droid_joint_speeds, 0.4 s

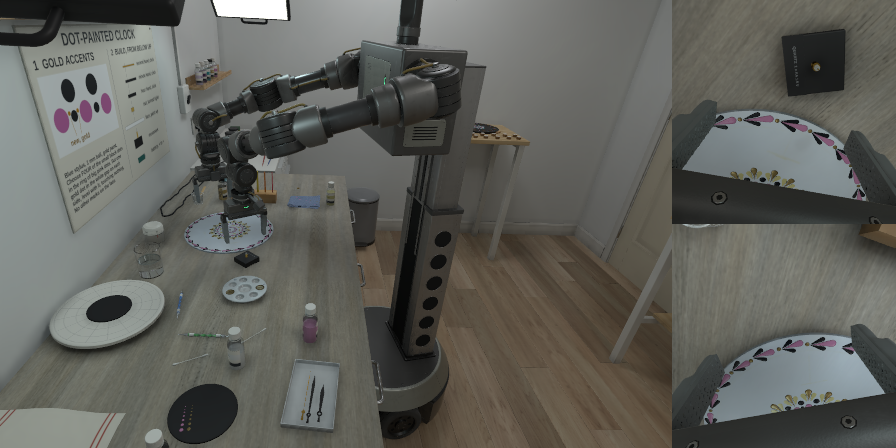R joints 72 20 -94 40 -71 -2 2, 631 -302 820, 0 1 -100, -95 -31 0, 109. L joints 74 -4 -106 62 -70 -7 84, 527 12 818, 0 0 -100, 95 31 0, 110. Torso joints 813. Base. Camera 534 1137 1436, -23 -86 -46, -97 23 5

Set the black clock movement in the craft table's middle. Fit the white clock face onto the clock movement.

[0.00, -0.01, -0.01, -0.02, 0.00, 0.00, 0.01, 0.01, 0.00, 0.00, 0.00, 0.00, 0.00, 0.00, -0.01, 0.00, 0.000, 0.000, 0.000, 0.000]
